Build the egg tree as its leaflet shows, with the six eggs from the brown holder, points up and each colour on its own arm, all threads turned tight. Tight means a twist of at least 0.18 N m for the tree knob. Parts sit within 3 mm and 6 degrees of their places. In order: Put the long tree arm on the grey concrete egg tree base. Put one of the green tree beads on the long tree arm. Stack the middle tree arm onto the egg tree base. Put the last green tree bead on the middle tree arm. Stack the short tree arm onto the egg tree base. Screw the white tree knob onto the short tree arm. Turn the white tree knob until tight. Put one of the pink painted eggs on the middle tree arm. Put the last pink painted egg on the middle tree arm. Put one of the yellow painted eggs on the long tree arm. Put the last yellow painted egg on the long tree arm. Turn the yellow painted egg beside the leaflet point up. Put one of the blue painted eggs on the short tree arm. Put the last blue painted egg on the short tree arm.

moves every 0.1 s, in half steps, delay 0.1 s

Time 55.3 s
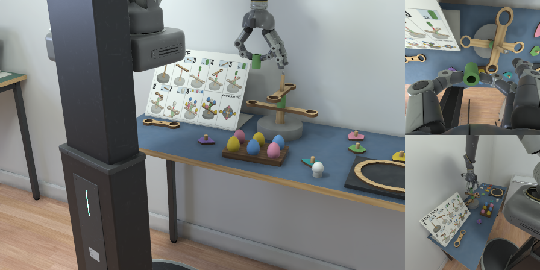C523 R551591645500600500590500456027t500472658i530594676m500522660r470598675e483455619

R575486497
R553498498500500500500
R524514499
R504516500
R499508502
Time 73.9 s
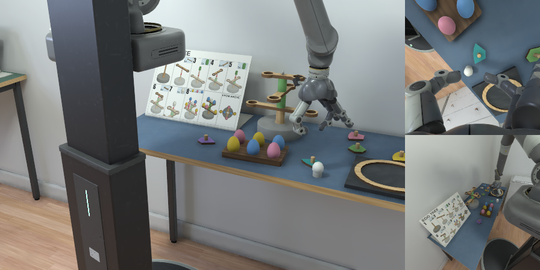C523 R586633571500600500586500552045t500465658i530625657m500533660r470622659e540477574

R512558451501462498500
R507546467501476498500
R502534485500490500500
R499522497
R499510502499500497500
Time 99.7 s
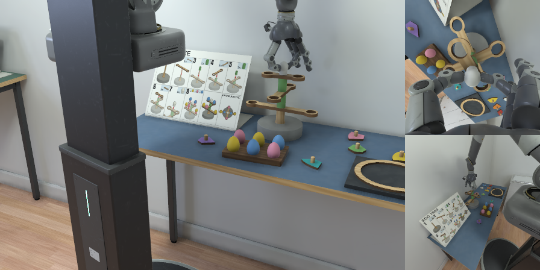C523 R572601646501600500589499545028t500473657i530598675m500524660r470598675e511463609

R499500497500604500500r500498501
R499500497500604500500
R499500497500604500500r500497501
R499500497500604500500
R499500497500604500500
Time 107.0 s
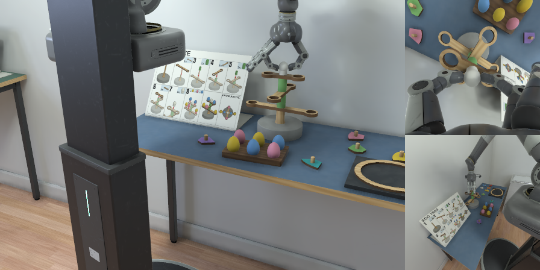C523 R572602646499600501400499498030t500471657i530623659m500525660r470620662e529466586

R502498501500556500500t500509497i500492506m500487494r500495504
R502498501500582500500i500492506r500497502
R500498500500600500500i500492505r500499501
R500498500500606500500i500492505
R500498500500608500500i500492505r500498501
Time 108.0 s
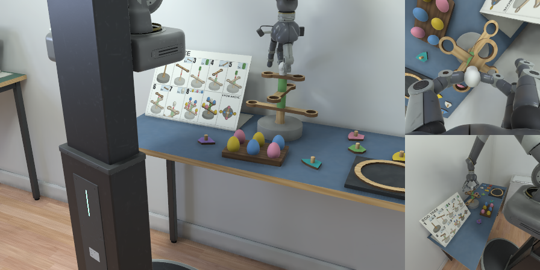C523 R572602646501600501505499600028t500473657i530599675m500524660r470606671e519463599

R500498500500608500500i500498500r500495503
R498500499500608500500
R498500499500608500500
R498500499500608500500
R498500499500608500500
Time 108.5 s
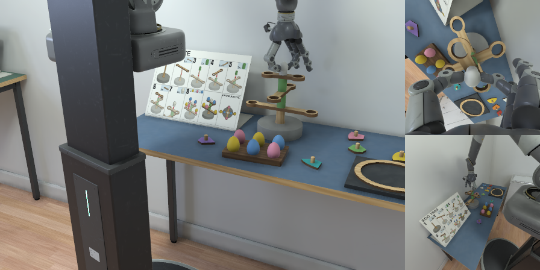C523 R572602646501600500589499546028t500473657i530595676m500524660r470600675e511463610

R498498499500608500500
R500498500500608500500
R500500500500608500500
R500500500500608500500
R500498500500608500500
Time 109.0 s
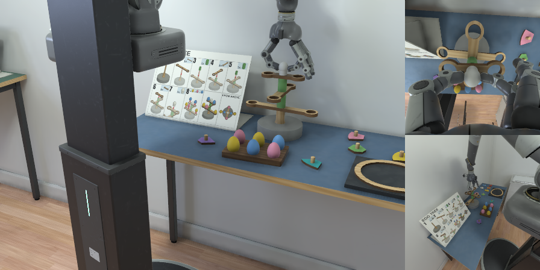C523 R572602646500600499585499447028t500473657i530595676m500524660r470600675e503467620

R500498500498606499500
R500500500498608499500
R500500500500608500500
R500500500500608500500
R500498500500608500500
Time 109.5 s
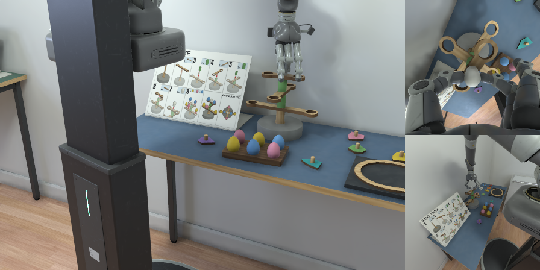C523 R572602645499600499497499400028t500473657i530595676m500524660r470600675e495474630

R500498500500608500500
R500500500498608499500
R500500500498608499500
R500498500500604500500
R500498500500588500500
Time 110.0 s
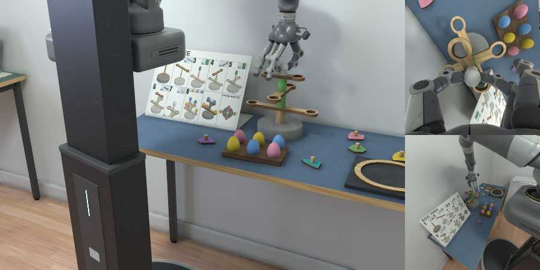C523 R572602646499600500412499453028t500473657i530595676m500524660r470600675e488483638

R500498500500568500500
R500498500500538500500
R502498501500512500500
hold
hold
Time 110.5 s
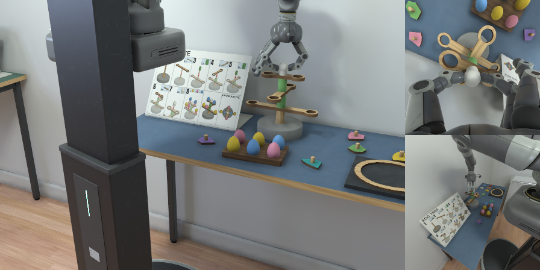C523 R572602646498600501400498503028t500473657i530595676m500524660r470600675e485489642

Rt500504498m500493497
R500498500t500499500m500499500
Rt500498500m500501500
R500500500500494500500t500497500m500502500
R500500500500474500500t500496500m500503499
R501500498500452500500t500496500m500503499
R501500498498428499500t500498500i500505498m500503500r500505497
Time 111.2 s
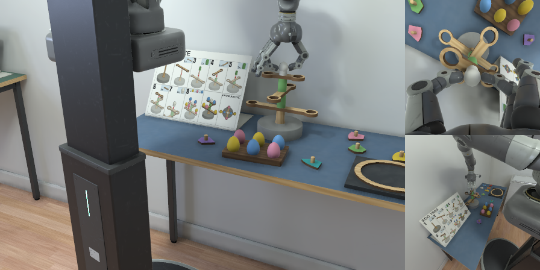C523 R572602646498600501401499490035t500469658i530595676m500527660r470600675e485488641

R500500500500410500500i500515492r500513492
R500500500500406500500i500517491r500514491
R501500498500406500500i500516490r500514490
R498500499500404500500i500514490r500512491
R498498499500404500500i500512491r500510492
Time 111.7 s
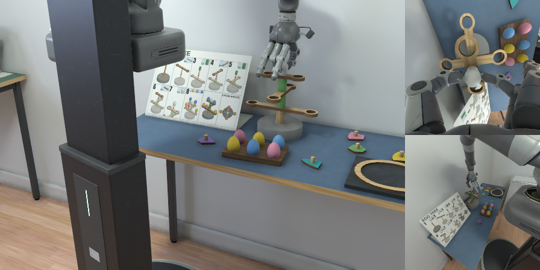C523 R572602646499600499443499418039t500468657i530614666m500530660r470615665e491480635

R500498500500404500500r500507494
R500500500500408500500i500504496
R500500500500422500500
R500500500499440502500i500501499r500503497
R500498500500466500500
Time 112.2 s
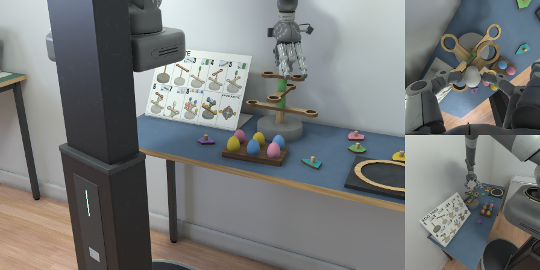C523 R572602646500600499523499403039t500468657i530624658m500530660r470622659e497472628

hold
Rr500504496
R500500500
Rt500505501m500496500r500503497
Rm500495500
R501500498t500505500m500495500
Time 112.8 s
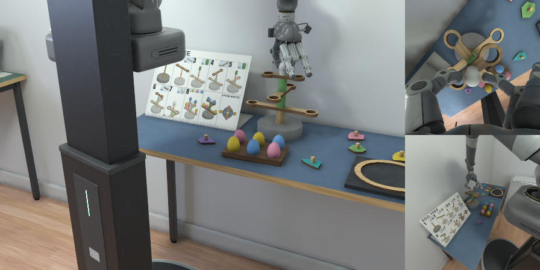C523 R572602646500600499532499405037t500468658i530625657m500529660r470622659e498471626

Rt500504500m500495500r500503497
Rt500500499i500499501m500496498
Rt500505497i500495504m500489495r500500499
R500500500500504500500t500510495i500493506m500482491r500497503
R500500500500522500500t500511494i500493506m500481490r500494505
R500500500500544500500t500513494i500492506m500480490r500493505
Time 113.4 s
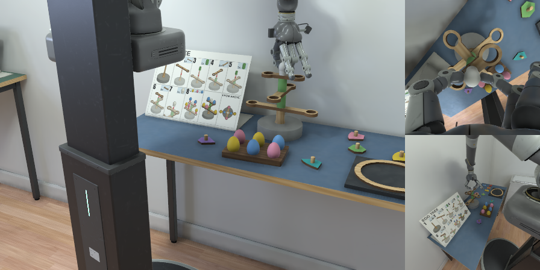C523 R572602645500600499530499405028t500472658i530621660m500524660r470618663e498471626

R500500500500566500500i500492506r500493505
R500500500500580500500i500492506r500494504
R500500500500586500500t500512495i500492505r500494504
R500502500500586500500i500492505r500494504
R500502500500572500500
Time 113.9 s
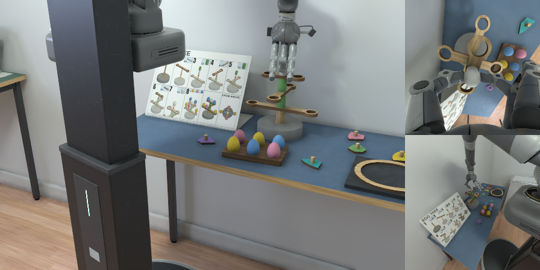C523 R572602645499600499468499405027t500473657i530609669m500523659r470609669e493476632

R500502500500554500500i500493504r500497502
R500502500500532500500
hold
Ri500497501r500500499
hold
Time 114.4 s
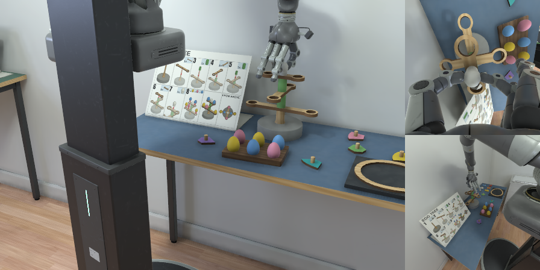C523 R572602645499600499432499427027t500473657i530600674m500524659r470604673e490480636

R500502500500504500500i500497501r500499500
R500502500500520500500i500496501r500495502
R500502500500538500500r500494503
R500502500500548500500
R500502500500546500500r500495502
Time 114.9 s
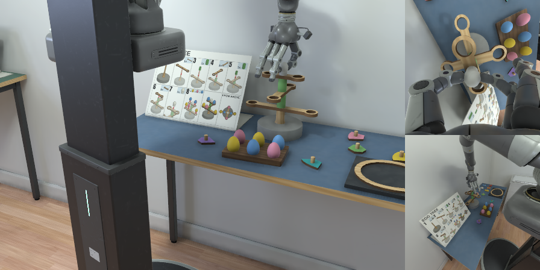C523 R572602645499600499422499437027t500473657i530595676m500524659r470600674e489481637

R500502500500530500500
hold
hold
R501500503500514500500
R501500503500526500500
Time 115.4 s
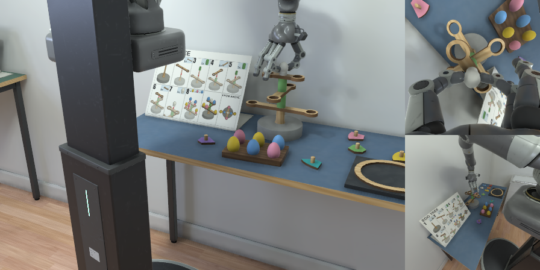C523 R572602645499600500410499456027t500473657i530594676m500523659r470595676e488484639

R500502504500518500500
hold
hold
R500500504500516500500
R500500504500526500500
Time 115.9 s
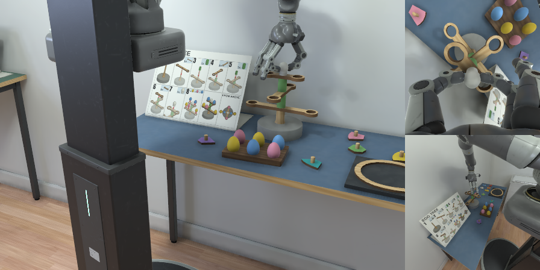C523 R572602645499600500406499467027t500473657i530594676m500524659r470595676e487485639

R501500503500518500500
hold
hold
R500500504500514500500
R500500504500526500500
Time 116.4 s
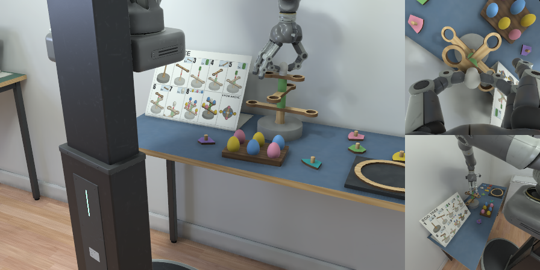C523 R572602645499600500402499478027t500473657i530594676m500523659r470595676e486486640

R499500506500520500500
hold
hold
hold
Rt500508496m500485493
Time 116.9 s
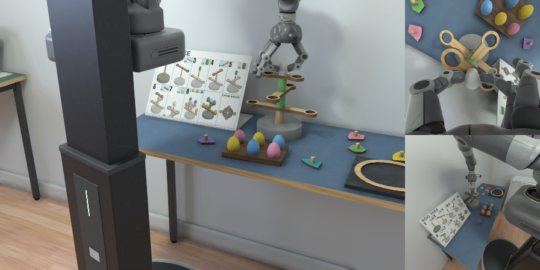C523 R572602644499600500400499491026t500474657i530594676m500523659r470595676e486488641

Rt500503499m500494498
Rt500499500m500500501
Rt500498500m500501500
Rt500496500m500502500
Rt500495501m500503499
Rt500492500i500514493m500507499r500514493
Rt500494500i500517491m500508499r500517491
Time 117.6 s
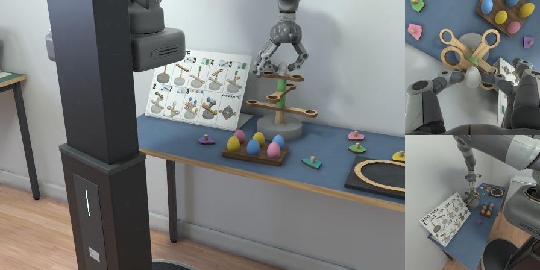C523 R572602646499600500400499491034t500470657i530594676m500527660r470595676e485488641

Rt500497500i500521488m500504500r500517490
Rt500497501i500520486m500500501r500519486
Rt500502501m500496501r500515489
R499500502t500503500m500495500
Rm500495500
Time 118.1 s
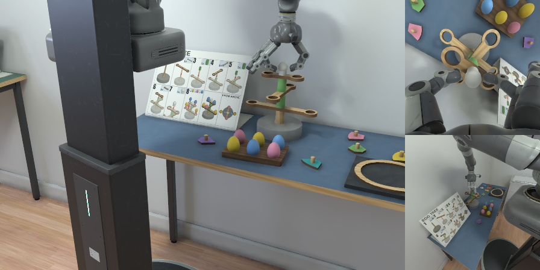C523 R572602645499600500400499491045t500464658i530622659m500532660r470621660e485488641

Rt500506500m500495500
Rm500495500
Rt500505500m500495500
R500500500500508500500t500504500m500500499
R500502500500524500500m500501500
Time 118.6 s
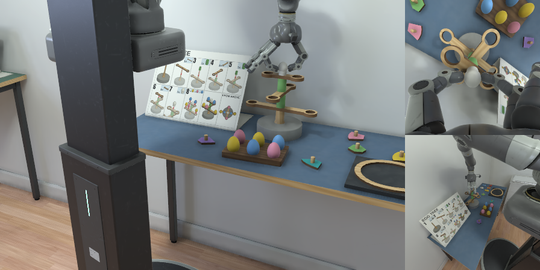C523 R572602646499600500400499491032t500471658i530624657m500526660r470625657e485488641

R500502500500534500500t500501499i500499501m500494498r500499501
R500502500500536500500t500505496i500495505m500486494r500496504
R500502500501526498500t500509494i500493506m500479490r500492507
R502500501501512498500t500510494i500492506m500480490r500492507
Rt500511495i500491507m500480491r500492507
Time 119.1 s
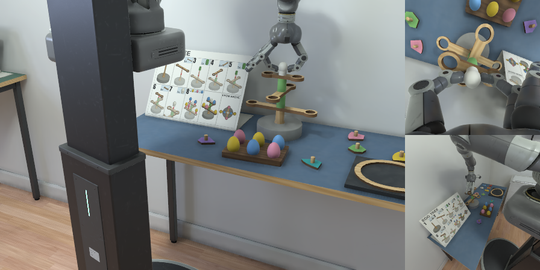C523 R572603646499600501402499517028t500472657i530620661m500524659r470621660e483491643

Ri500494504r500491506
Ri500499501m500481492r500493505
Rt500505498m500491497r500501499
Rt500500499i500505497m500499500r500509494
Rt500498500m500501500
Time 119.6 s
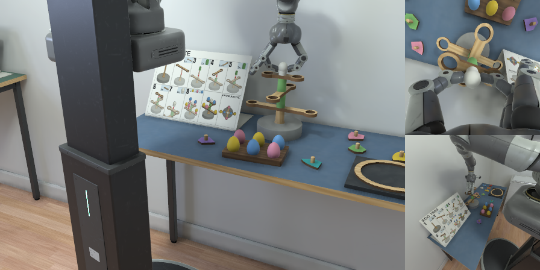C523 R572603646499600501402499519028t500473657i530608670m500524659r470607671e483491643

Rt500497500m500502499
Rt500496499m500503499
Rt500497500
R501500498500472500500t500499500
R499498497499432502500
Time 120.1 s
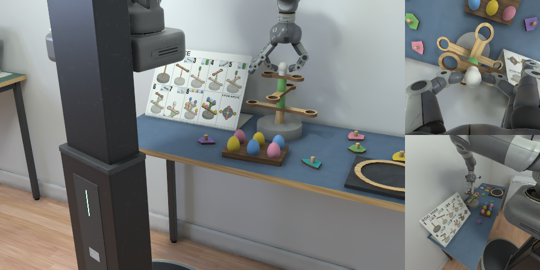C523 R572603646499600501402499519036t500469657i530612668m500528659r470614666e483491643

R499496497499408502500i500505496m500501500r500505496
R501496498500400500500t500500501i500509493m500501501r500506495
R500498500500426500500t500499501i500510492m500501501r500509493
R500498500500468500500i500508494m500501501r500508493e505494496
Rr500505496
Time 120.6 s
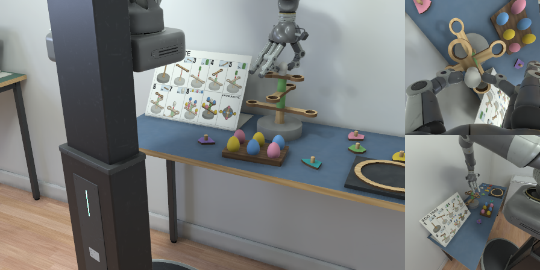C523 R572602645499600500415499447038t500468658i530620662m500529660r470618663e488483638

Ri500503497r500504497
Rt500502500m500499500
R500500500t500506500m500495500
Rr500501499
Rm500495500
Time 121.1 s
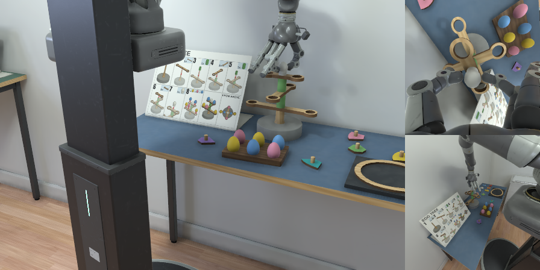C523 R572602645499600500417499445035t500470658i530622660m500528660r470623658e488483638

R500500500t500498500m500499500
Rt500503498i500501499m500492496r500499500
Rt500508495i500497502m500484492r500496503
Rt500511494i500494505m500480490r500493506
Ri500493505m500482491r500493505
R502498501500504500500t500512495i500495504m500481491r500495504
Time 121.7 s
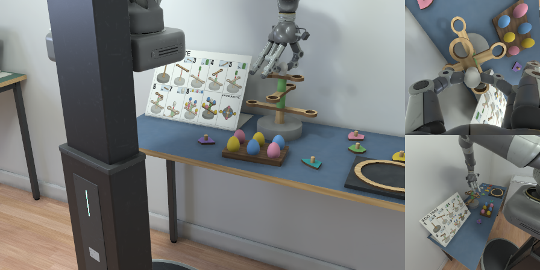C523 R572602645499600500417499445028t500473657i530616665m500524659r470616665e488483638

R502498501500512500500i500496503r500495503
R500500500500520500500i500499501r500494504
R500500500500526500500i500499500
R499500502500528500500r500494503
R498500503500530500500i500499501
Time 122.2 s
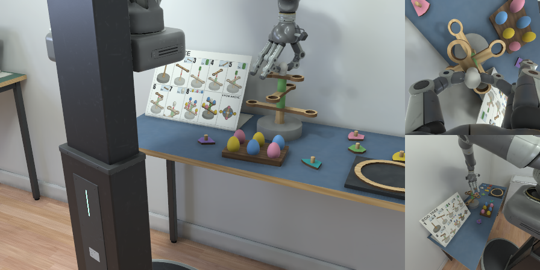C523 R572602645499600500410499456027t500474657i530608670m500524659r470607670e487485639

R500500504502528501500i500495503r500496502
R499502506502522501500r500494503
R497502508500514500500t500510496i500497501r500494503
Ri500498501
Ri500497501r500496501
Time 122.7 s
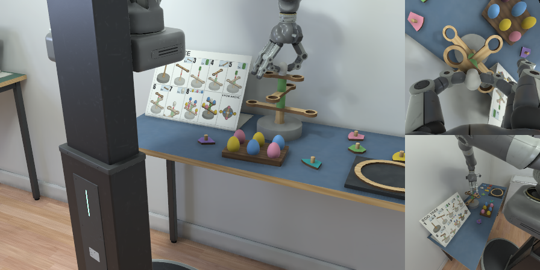C523 R572603644499600500403499475026t500475656i530603673m500524659r470599675e486487640

Ri500495502r500497501
Rt500509496i500496502
Rt500504498i500501500m500490496r500501500
Rt500499500i500504499m500499500
Rt500498500m500501500
Rt500497500i500501499m500502500
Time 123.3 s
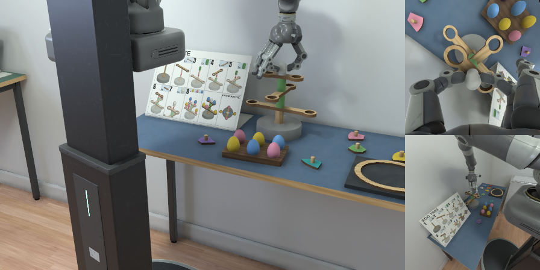C523 R572602645499600500403499476028t500474657i530602674m500526660r470596676e486487640

Rt500496500m500502499
Rt500492501i500507495m500505500r500510495
Ri500514491m500506500r500517490
Rt500495501i500516489r500521486
Ri500514489m500502500r500516489
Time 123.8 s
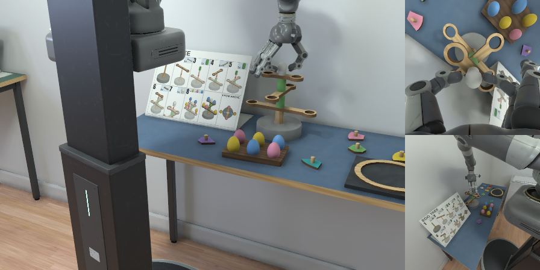C523 R572603646499600500403499476042t500466657i530611668m500532660r470608670e486487641

Ri500510492r500512491
R501492498r500507494
R501482498i500504497r500504496
R500478500
R500478500r500502499
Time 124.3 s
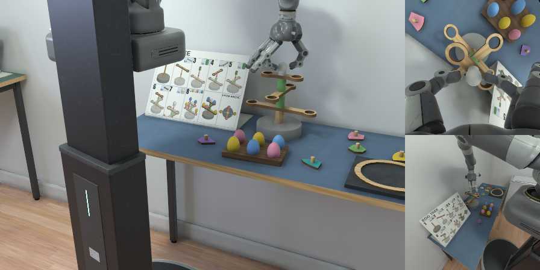C523 R572600646499600500403499476045t500465658i530625657m500533660r470623658e486486640

R500484500
hold
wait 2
Rt500496504i500497502m500503504r500497502
Rt500485514i500490508m500518514r500488509
Rt500461520i500481514m500539519r500477516
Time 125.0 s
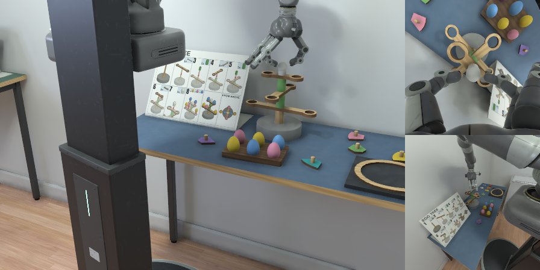C523 R572598646499600500403499476047t500464658i530624658m500534661r470624658e485484640

Rt500453515i500474516m500549513r500474516
Rt500459505i500476513m500533505r500477512
Ri500484508
Rt500489497m500507499r500494503
hold
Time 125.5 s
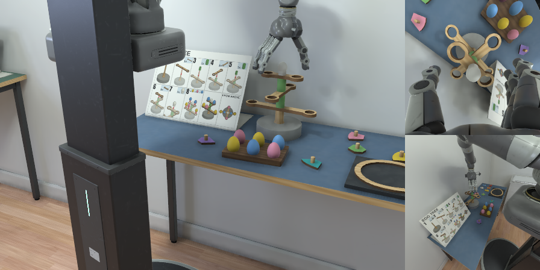C523 R572598646499600500403499476151t500411677i530594677m500585679r470593677e485484640

Rt500500499i500497500m500500499r500497500
R500488500t500509500i500489500m500489500r500488500
R500472500t500512500i500488500m500488500r500488500
R496466483500494500500t500511500i500489500m500489500r500488500
R491474461500484500500t500508500i500489500m500489500r500488500
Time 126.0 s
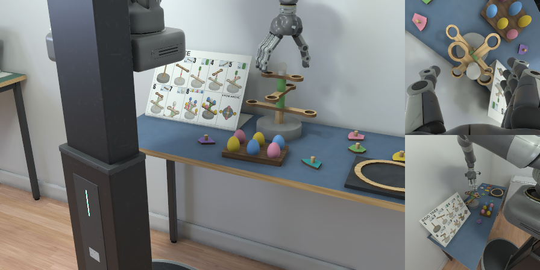C523 R572595646499600500403499476140t500416677i530581678m500580679r470581678e484482639

R488484443500476500500t500506500i500489500m500489500r500488500
R486492432500468500500t500506500i500489500m500489500r500488500
R483502426500462500500t500507499i500489500m500489500r500488500
R482512423500458500500t500507499i500489500m500489500r500488500
R483522426497454501500t500508499i500489500m500489500r500488500
